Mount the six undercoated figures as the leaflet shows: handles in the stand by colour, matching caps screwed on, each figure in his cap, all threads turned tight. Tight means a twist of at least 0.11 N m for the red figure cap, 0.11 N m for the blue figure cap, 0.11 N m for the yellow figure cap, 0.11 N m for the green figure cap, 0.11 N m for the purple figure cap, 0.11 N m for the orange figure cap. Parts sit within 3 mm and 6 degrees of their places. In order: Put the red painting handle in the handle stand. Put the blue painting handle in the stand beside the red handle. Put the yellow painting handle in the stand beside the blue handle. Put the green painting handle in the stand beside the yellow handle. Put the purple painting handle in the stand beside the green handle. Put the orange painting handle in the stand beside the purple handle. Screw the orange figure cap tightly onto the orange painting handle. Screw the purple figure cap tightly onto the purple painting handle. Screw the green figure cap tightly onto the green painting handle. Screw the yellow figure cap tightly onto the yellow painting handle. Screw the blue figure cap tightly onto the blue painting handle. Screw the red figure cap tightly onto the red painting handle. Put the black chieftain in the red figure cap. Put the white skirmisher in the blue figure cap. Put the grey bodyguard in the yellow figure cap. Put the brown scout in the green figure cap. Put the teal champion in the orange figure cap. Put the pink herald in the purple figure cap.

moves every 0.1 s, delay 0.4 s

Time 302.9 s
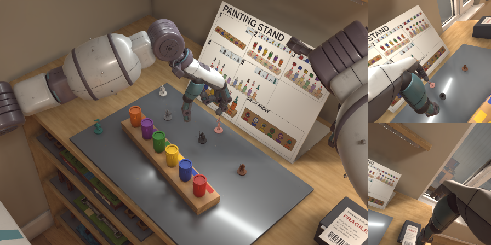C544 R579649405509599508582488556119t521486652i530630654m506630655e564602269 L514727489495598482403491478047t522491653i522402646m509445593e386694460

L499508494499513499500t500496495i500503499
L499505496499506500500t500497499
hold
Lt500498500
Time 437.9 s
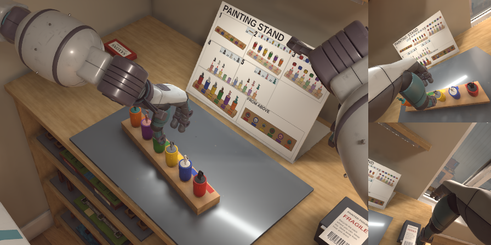C544 R579649405509599509582488556119t521486652i530630654m506630655e564602269 L490707456500600500438500421041t521473653i534412654m509411655e371638490

L455501499500467501500e496508497
L458505499500469502500e496511497
L463507500500472502500e498500500
L469507500500476502500e502485504
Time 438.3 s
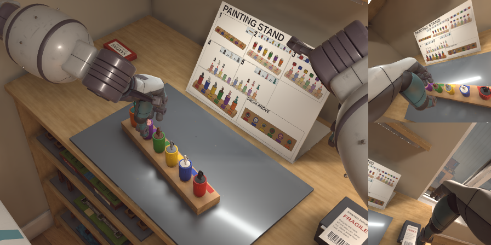C544 R579649405509599508582488556119t521486652i530630654m506630655e564602269 L476701456501600499469499405041t521473653i534412654m509411655e368638490

L473508500500480502500e504479505
L481507500500486502500e504484504
L489506500500491502500e503492502
L494505500e503498500
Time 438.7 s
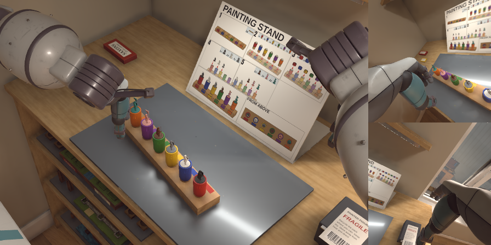C544 R579649405509599508582488556119t521486652i530630654m506630655e564602269 L459702456501600499512499401041t521473653i534412654m509411655e365640489

L498502500500498501500
hold
hold
hold
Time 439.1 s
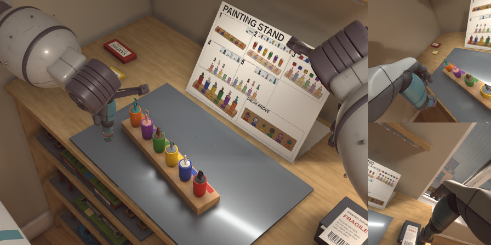C544 R579649405509599508582488556119t521486652i530630654m506630655e564602269 L451705456500600499533499406041t521473653i534412654m509411655e365634491

hold
hold
hold
hold
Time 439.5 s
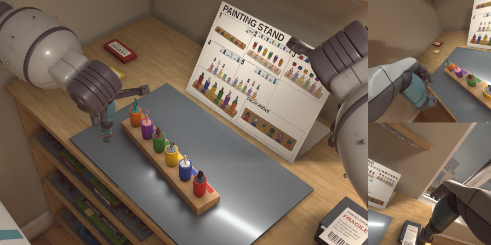C544 R579649405509599508582488556119t521486652i530630654m506630655e564602269 L450706456499600499535500406041t521473653i534412654m509411655e365634491

hold
hold
hold
hold
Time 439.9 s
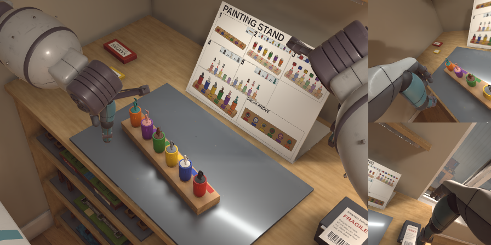C544 R579649405509599508582488556119t521486652i530630654m506630655e564602269 L450706456499600499535500406041t521473653i534412654m509411655e366634491

hold
hold
hold
hold
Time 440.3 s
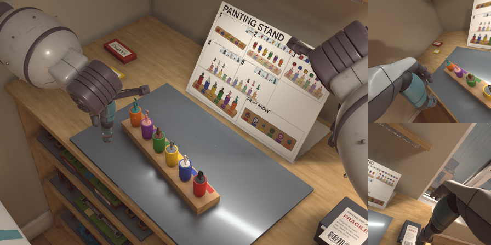C544 R579649405509599508582488556119t521486652i530630654m506630655e564602269 L450706456499600499535500406041t521473653i534412654m509411655e366634491

done
